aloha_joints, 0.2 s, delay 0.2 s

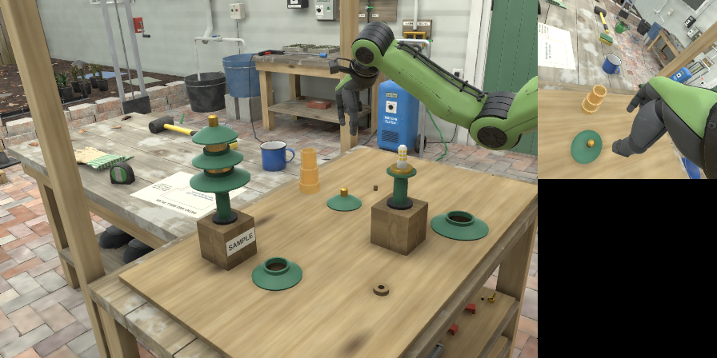R joints 38 34 88 -105 47, 566 -471 219, 0 0 -100, 44 -90 0, 37, tips 15 11 125, 15 83 125, 6 44 74, -10 40 66. Torso joints 696. Base. Camera 447 568 546, 27 -87 -40, -96 -27 -7
[0.659, 0.601, 1.541, -1.827, 0.828, 0.39, 0.015, 0.011, 0.125, 0.015, 0.083, 0.125, 0.006, 0.044, 0.074, -0.010, 0.040, 0.066, 0.696, 0.000, 0.000, 0.000]

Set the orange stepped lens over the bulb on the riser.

[0.668, 0.602, 1.546, -1.838, 0.823, 0.39, 0.015, 0.011, 0.125, 0.015, 0.083, 0.125, 0.007, 0.044, 0.074, -0.010, 0.040, 0.066, 0.652, 0.000, 0.000, 0.000]
